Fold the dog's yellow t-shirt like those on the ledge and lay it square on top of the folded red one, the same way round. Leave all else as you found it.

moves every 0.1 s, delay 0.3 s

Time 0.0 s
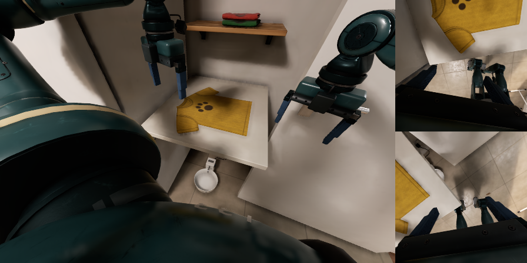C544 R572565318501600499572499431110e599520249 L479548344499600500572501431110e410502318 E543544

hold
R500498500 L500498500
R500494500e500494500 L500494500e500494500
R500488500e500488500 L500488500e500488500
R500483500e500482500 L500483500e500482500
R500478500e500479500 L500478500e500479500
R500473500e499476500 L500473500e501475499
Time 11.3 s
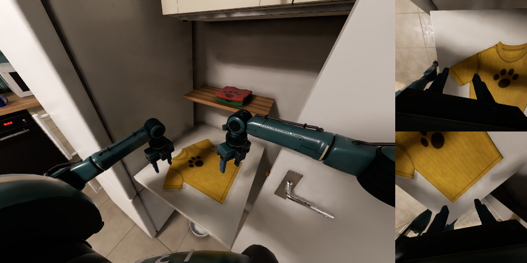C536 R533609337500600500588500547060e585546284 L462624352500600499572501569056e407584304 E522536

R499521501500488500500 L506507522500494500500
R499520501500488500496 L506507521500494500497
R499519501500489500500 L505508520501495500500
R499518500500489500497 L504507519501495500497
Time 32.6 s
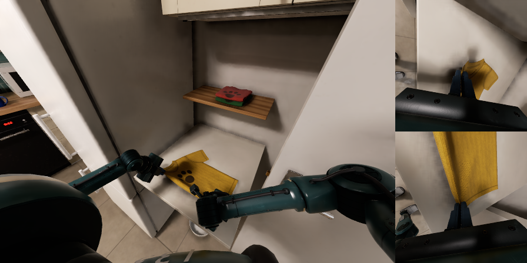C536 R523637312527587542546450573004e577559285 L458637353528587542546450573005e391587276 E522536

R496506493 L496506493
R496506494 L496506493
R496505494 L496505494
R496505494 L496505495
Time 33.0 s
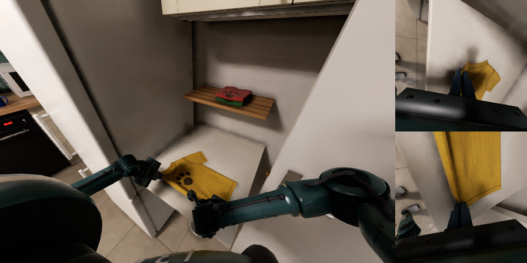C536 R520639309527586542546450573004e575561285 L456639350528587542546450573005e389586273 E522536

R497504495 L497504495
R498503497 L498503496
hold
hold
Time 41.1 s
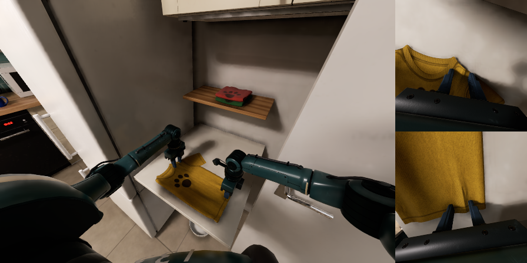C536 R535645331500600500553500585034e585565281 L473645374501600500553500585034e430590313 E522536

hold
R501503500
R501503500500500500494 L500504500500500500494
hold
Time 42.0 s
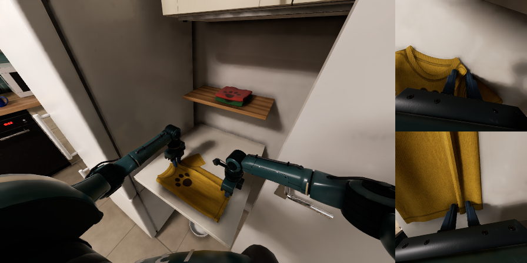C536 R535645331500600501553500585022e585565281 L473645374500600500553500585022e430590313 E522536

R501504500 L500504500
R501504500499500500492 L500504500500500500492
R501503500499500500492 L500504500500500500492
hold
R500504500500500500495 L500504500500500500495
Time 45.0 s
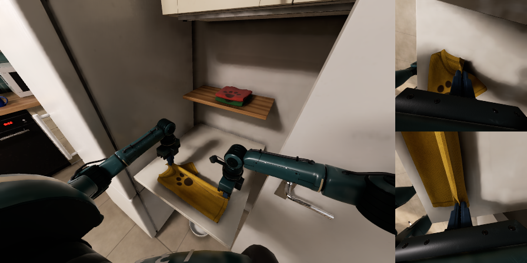C536 R529631322498600497554504584003e589559280 L466632363497600496554505584003e420589309 E522536

R491484485501500499500 L491485485e475483495
R491486486501500499500 L491485486501500499500e479486494
R492487487502500499500 L492486487501500499500
R492487488 L493487488501500499500
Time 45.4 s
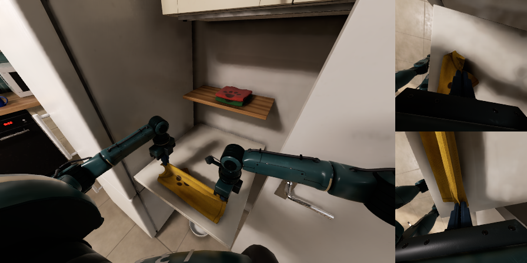C536 R525624315500600499554501584003e590555280 L462624357499600499554502584003e410584307 E522536

R493487489501500499500 L493488489501500499500
R493488489501500499500 L493489490501500499500
R493489489501500499500 L493489490501500499500
R494490490501500499500 L494490490501501499500
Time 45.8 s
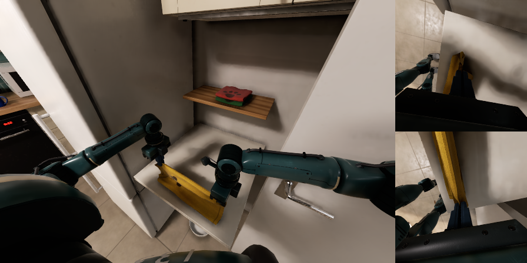C536 R522618310501600502554498584003e590552281 L459618351500600501554499584003e402579304 E522536

R494491491 L495491491
R495492492501500499500 L495492492501500500500
R496493493 L495492493
R497496496
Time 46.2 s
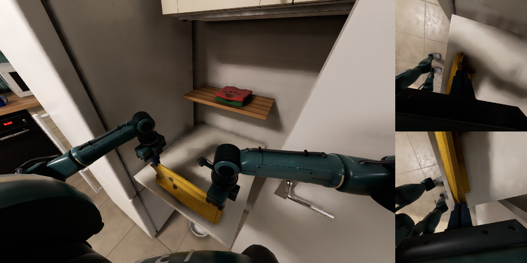C536 R519614305502600503554496584003e589549282 L456614347502600502554497584003e397575301 E522536

hold
hold
hold
hold
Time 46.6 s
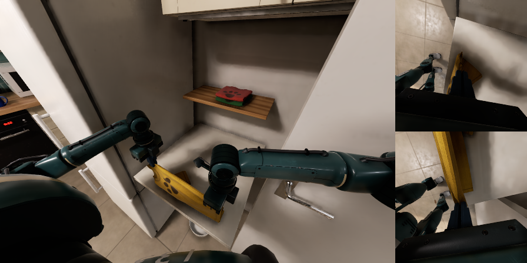C536 R517611303503600504554495584003e588548282 L454611344502600503554496584003e394573299 E522536

hold
hold
hold
hold
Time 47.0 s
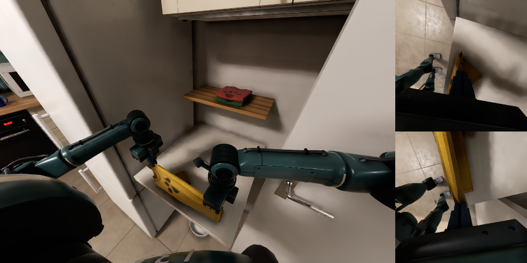C536 R517611303503600504554495584003e588548282 L454611344502600503554496584003e394573299 E522536

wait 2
R500501500 L500501500
R500502500499500501500 L500502500499500500500
R500503500498500502500 L500503500
R500503500497500502500 L500503501498500501500
R500503500497500502500 L500503501498500502500e503499504
R500504501497500502500 L500503501498500502500e501496504
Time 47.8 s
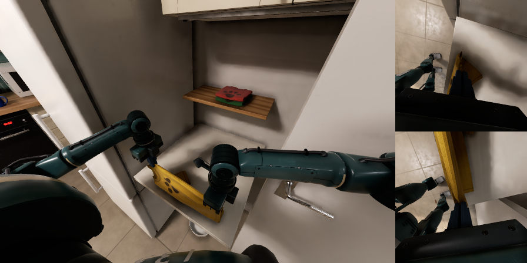C536 R517611303502600503554496584003e588548282 L455612344502600502554497584003e394573299 E522536

R501504501497500503500 L500504500498500501500e501495504
R501504501497500503500 L501504501498500501500e502498504
R501504501496500503500 L501504501497500502500e505501505
R501505502496500502500 L501504502497500502500
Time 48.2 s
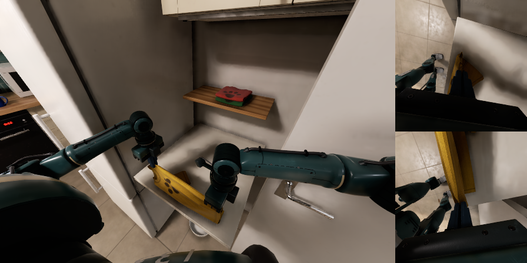C536 R517613303499600499554502584003e589550282 L454613345500600500554500584003e395573301 E522536

R502505504495500503500 L502505504497500502500
R504504505494500504500 L504505506497500502500e509502509
R506504508494500504500 L505505508496500502500e511499512
R506505509494500504500 L506505509496500503500e513500512
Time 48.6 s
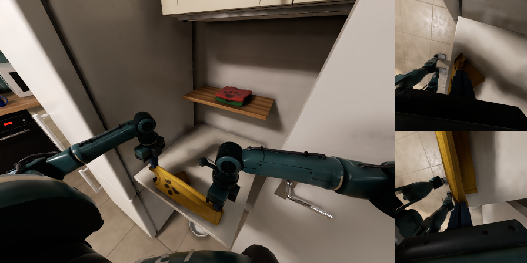C536 R518615304495600493554509584003e590552281 L455615345498600496554505584003e397573303 E522536

R506506510494500504500 L506506509496500503500e514501512
R506507510494500504500 L506507509497500502500e513501511
R506508509494500504500 L505507509497500502500e512500510
R505508508494500504500 L505508509497501502500e512500510
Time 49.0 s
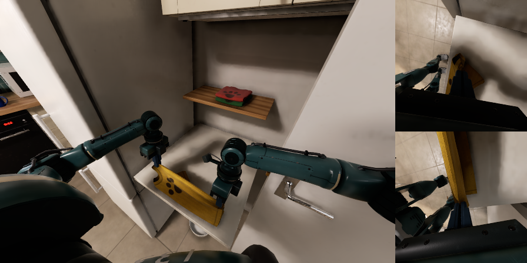C536 R520617307489598484553519583003e591555280 L457617349494599490553512584003e402574307 E522536

R505510508495500503500 L505510509497501502500e512498510
R505511509495500503500 L506511508497500502500e512497510
R506511509495500503500 L506511508497500502500e512498509
R505512508495500503500 L505512508497500502500
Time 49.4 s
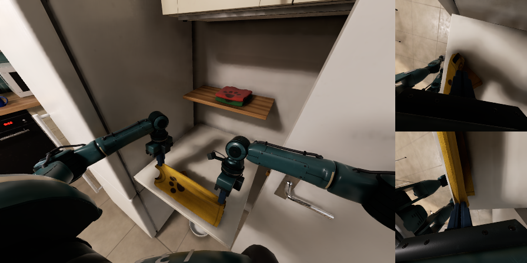C536 R522620310484596475551530580003e591558279 L459620353491599486553517583003e407574311 E522536

R505512508496500503500 L505512508
R505511508497500503500 L505511508498500501500
R505511507497500502500 L504511507498500501500
R504511507497500501500 L504511507498500502500
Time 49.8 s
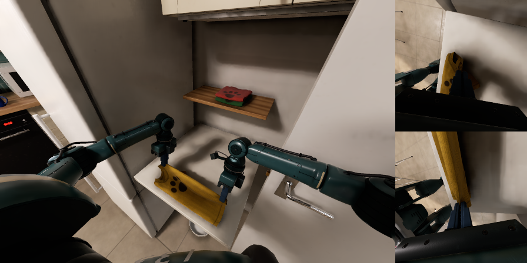C536 R524625314480593469550537578003e589562279 L462625356488597481553522582003e412574315 E522536

R504511507498500501500 L504511507
R505511507498500501500 L504510507499500501500
R505509507 L505509507
R505508507500500500500 L505508508
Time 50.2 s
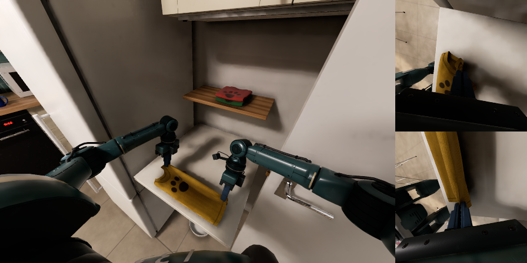C536 R526630317477591465549542576003e586565280 L464630359486597478552526581003e418576317 E522536

R505508508 L505508508
R505507508501500499500 L505507508501500499500
R505507508502500499500 L505507508
R505507508502500499500 L504506508
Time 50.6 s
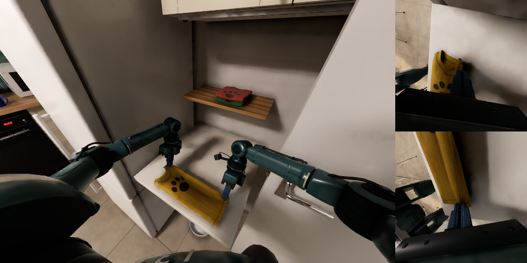C536 R529634320477590464548543576003e583567280 L466634362486596478552526581003e422577319 E522536

R505507507502500499500 L504506507501500500500
R505506507502500499500 L505506507502500499500
R504506507502500499500 L505507507502500499500
R504506507502500498500 L504506507502500499500
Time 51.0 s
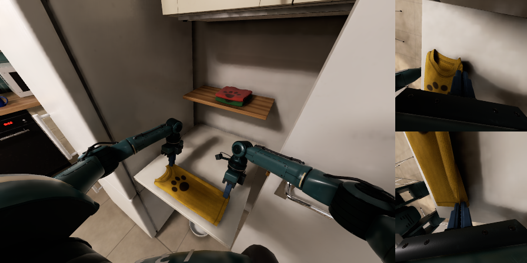C536 R531637324478591466549541577003e581567281 L468637365487597479552525582003e426577320 E522536

R504506506503500498500 L504506507502500499500
R504505506504500498500 L504506506502500499500
R504505506504500498500 L504505505502500499500
R504505506503500498500 L503505505502500499500
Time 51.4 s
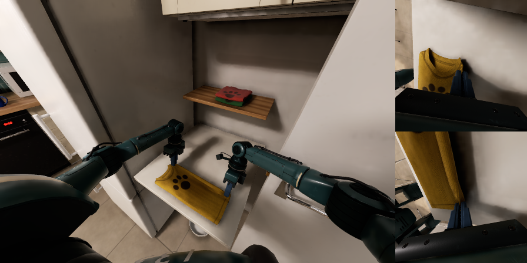C536 R532639326480593468550537578003e580568281 L469639368488598481552522582003e429578320 E522536

R503505505503500498500e499496502 L503505506502500498500
R503505504503500498500e501496501 L503505505
R502502503502500498500 L502503503501500499500
R501501501501500499500
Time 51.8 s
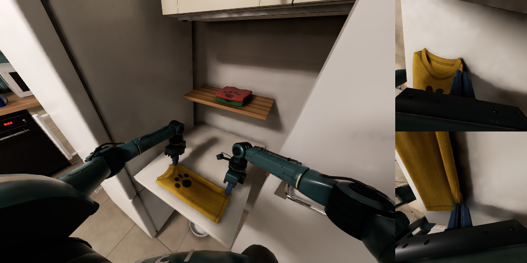C536 R534642329482595473551532580003e579568281 L471641371490598484553519583003e430579321 E522536

hold
hold
hold
hold
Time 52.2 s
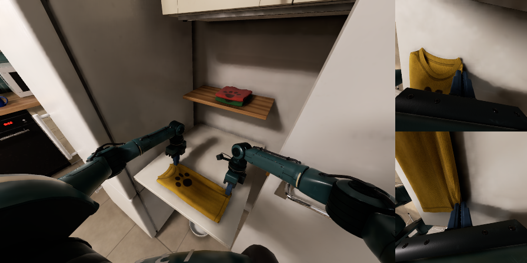C536 R534642330484596476551529581003e579567281 L472642372491599485553517583003e431579321 E522536

R500502500 L499501500
R500503500500500500517 L500503500500500500517
hold
R500501500
hold
L500499500
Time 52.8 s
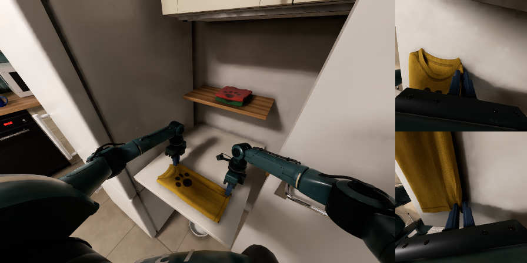C536 R534643330484596476551529581014e579567281 L472643372491599485553517583011e431579320 E522536

R501496501 L500495501
R501492502501500499505 L500491501500500500505
R501489502502500498500 L501489501
R501488501502500498503 L501488501500500500508
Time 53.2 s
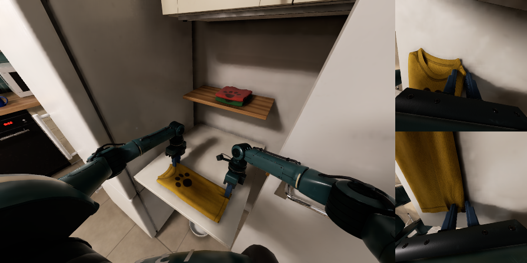C536 R534643330484596476551529581020e579567281 L472643372491599485553517583020e431579320 E522536

R502488502502500499500 L501487502
R501487502503500499503 L500487501500500500510
R501487501503500498500 L500488501
R501487500503500498500 L500488500500500500504
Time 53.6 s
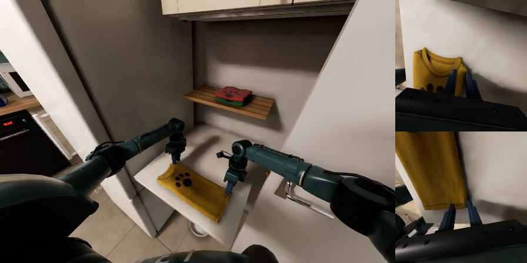C536 R535638330486597478552526581028e581565282 L472638372491599485553517583020e431578321 E522536

R500487498503500498500 L501489500500501500500
R498486495503500498504 L501490499501502500500
R497486490503500498500 L500490498501504499500
R495487485503500498500 L499491498501505499503
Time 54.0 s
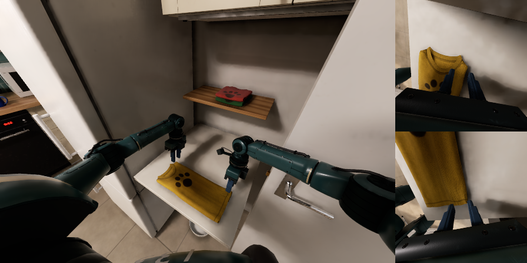C536 R535633331489598483552521583031e584562281 L472633372491599485553517583031e430576322 E522536

R493488480504500497500 L500491497502507498500
R491488476504500497503e513489496 L501491497503508498500
R490488471503500498500e512489496 L500492497503510497500e488495498
R489488469503500498500 L501493496503511497500
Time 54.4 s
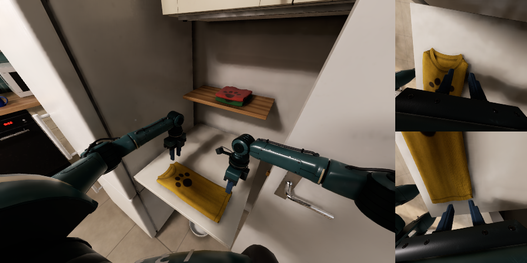C536 R534627326492599488553515583035e589559280 L472629372492599488558515580034e428575322 E522536

R489490467503500498500 L500494496503511497500
R488491466503500498500 L501496495503511497500
R488491466503500498500 L500496496503511497500
R488492467503500498503 L501496495503511497500
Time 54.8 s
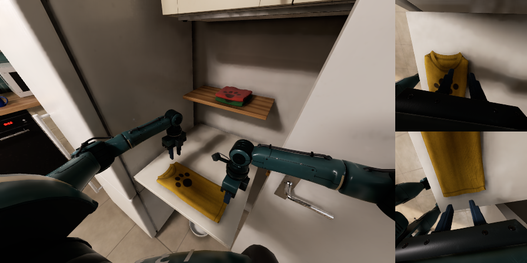C536 R529623314496600494554508584038e594555278 L472626370494600493570509571034e423574321 E522536

R489493469502500498500 L500497496503510497500
R490494473502500498500 L501498496503509498500
R494496483 L500499498502506499500
hold
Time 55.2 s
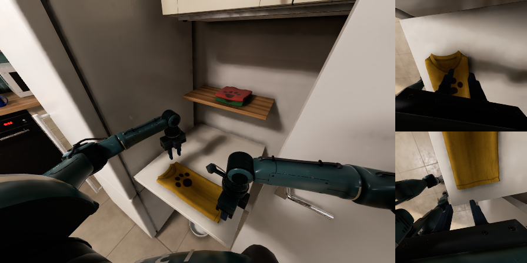C536 R525619300498600499554502584041e596553277 L473624368498600498581502559034e419573319 E522536

hold
hold
hold
L503501496500504500500
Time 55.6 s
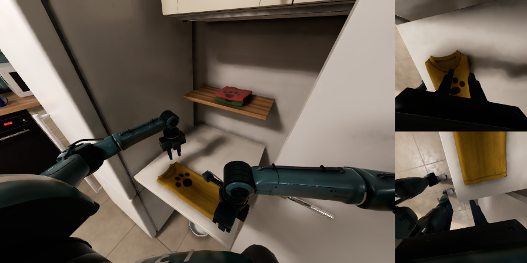C536 R523617294500600500554500584041e595552278 L473624368500600501585500553034e416573318 E522536

L507503492500509500500
L509504489499512500500
L509504488499514500500
L510505486500515500500
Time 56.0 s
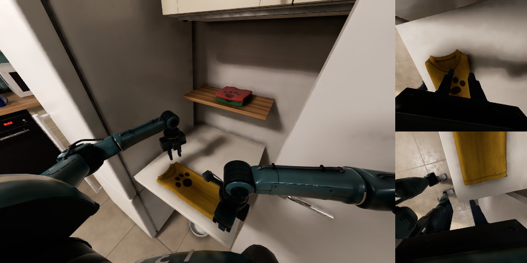C536 R523617294500600500554500584041e595552278 L473624367500600501587500550034e416573318 E522536

L511505485500516500500
L512505485500517500500
L512505485500518500500
L512506484500518500500
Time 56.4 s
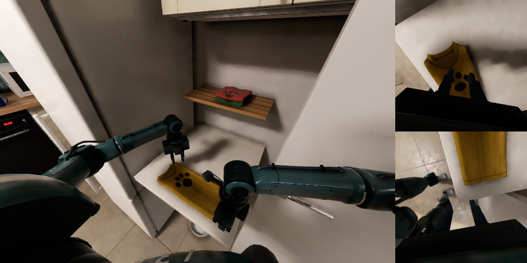C536 R523618294500600500554500584041e595552278 L477626361500600500595500531034e417574317 E522536

L513506484500518500500
L513506484499519500500
L513505484499519500500
L512506483500518500500
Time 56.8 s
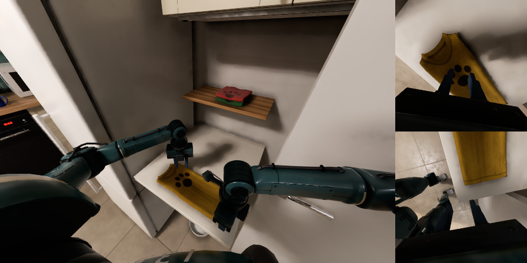C536 R523618294500600500554500584041e595552278 L482628355500600500600500506034e417576317 E522536

L512505484500518500500e503500502
Re499497501 L512505485500517500500
R500500500 L512505486500517500500
L511505486500516500500
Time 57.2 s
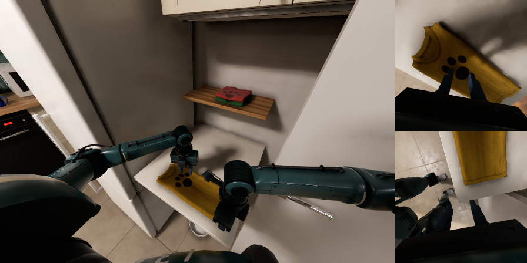C536 R523618294500600500554500584041e595552278 L488631348500600500598500479034e419577317 E522536

L509504487500514500500
L509504489500512500500
L508503490499511500500
L505502494499507500500
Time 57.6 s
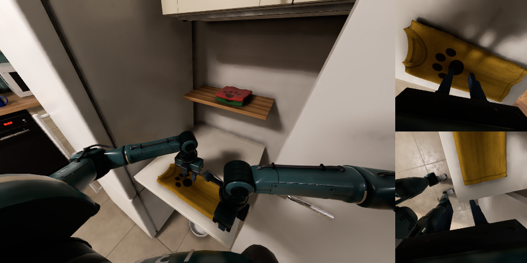C536 R523617294500600500554500584041e595552278 L492632342499600500590501456034e421578318 E522536

hold
hold
hold
L499500500
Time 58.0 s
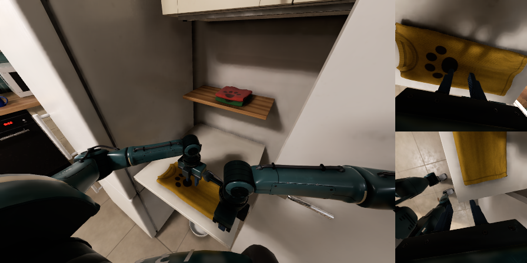C536 R523617294500600500554500584041e595552278 L495634339499600499583500445034e423579318 E522536

L497500500 B500499498
L494500500500499500500 B500498495
L491500500500498500500 B501498492
L488500500500498500500 B501497490
L485500500500497500500 B501496488
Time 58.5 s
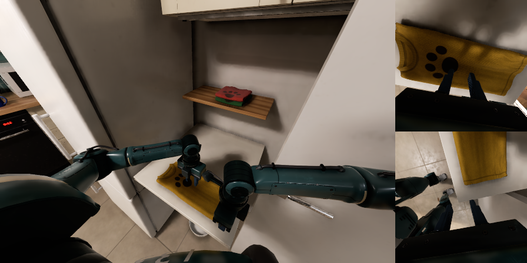C536 R523617294500600500554500584041e595552278 L494634339499600499584500445034e422578318 E522536

L483500499500497500500 B501495486
L481500499500497500500 B502494484
L478500500500496500500 B502493482
L476500499500496500500 B502493480
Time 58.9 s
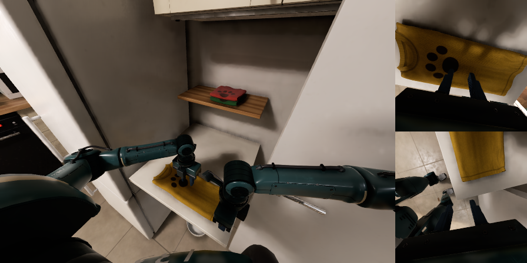C536 R523617294500600500554500584041e595552279 L489633338500600499586500448034e418577316 E522536

L475500498500496500500 B502493478
L474500497500496500500 B502492478
L473500497500495500500 B502492477
L472500497500495500500 B502492476
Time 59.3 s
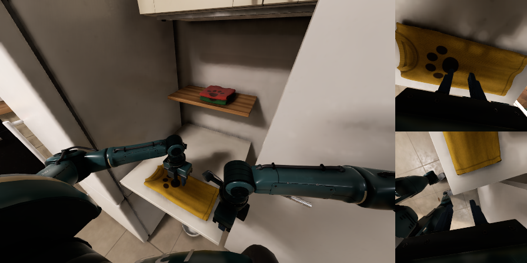C536 R523617294500600500554500584041e595552279 L480633338500600500588500453034e409575312 E522536

L471500496500495500500 B502491475
L471500496500495500500 B502491476
L473500495500495500500 B503491476
L473500495500495500500 B503492476
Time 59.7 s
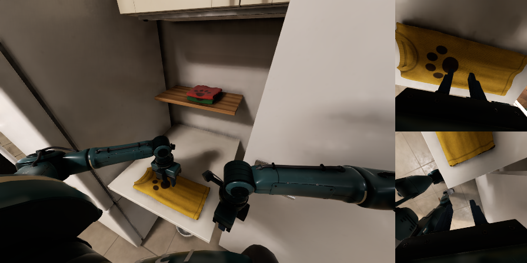C536 R523617294500600500554500584041e594552279 L468634337500600500591500459034e399571307 E522536

L473500495500496500500 B502492477
L474500494500496500500 B502492478
L476500494500496500500 B502492479
L478500494500496500500 B502493480
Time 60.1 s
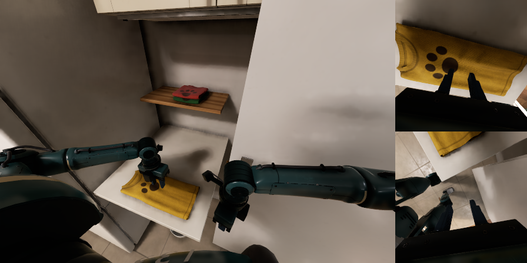C536 R523617294500600500554500584041e594552279 L456633335500600500594500466034e391564301 E522536

L480500495500496500500 B501494482
L482500495500497500500 B501495484
L485500495500497500500 B501495486
L487500496 B502496488
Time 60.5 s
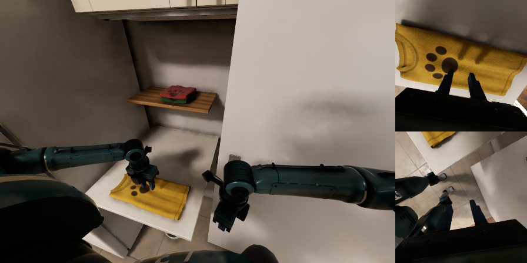C536 R523617294500600500554500584041e595552279 L446633332500600500596500471034e384557295 E522536

L489500497500498500500 B501497490
L492500498 B501498493
L495501498 B500498496
hold
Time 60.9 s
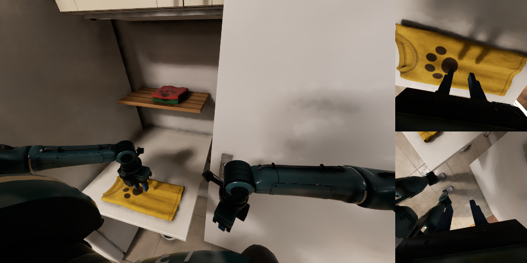C536 R523617294500600500554500584041e595552278 L440633331500600500597500475034e382551292 E522536

L499500500
hold
hold
hold
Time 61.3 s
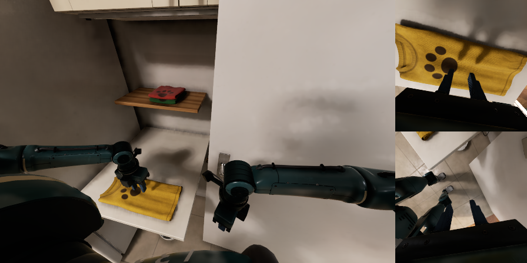C536 R523617294500600500554500584041e595552278 L439634330500600500597500475034e381549292 E522536

E501500
E515497
E540491
E564486
E571484
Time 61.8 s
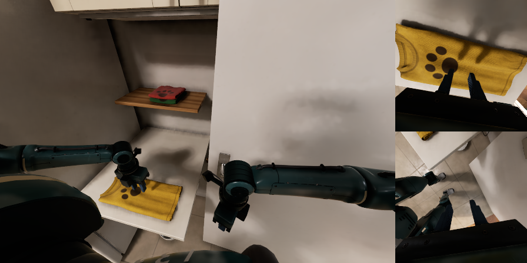C536 R523617294500600500554500584041e595552278 L439633330500600500597500475034e381549292 E522536

E554488
hold
hold
hold
